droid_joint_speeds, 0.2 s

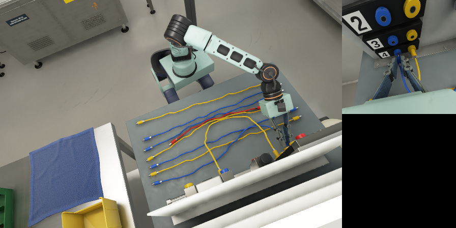R joints -155 -29 -123 98 -80 43 79, 695 112 81, 75 -10 -65, -13 -99 0, 13. Torso joints 90. Camera 803 -270 934, -47 5 -88, 45 87 -19

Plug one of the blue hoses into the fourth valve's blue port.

[0.07, -0.17, 0.15, -0.10, -0.16, 0.11, -0.01, 1.00, -0.001]
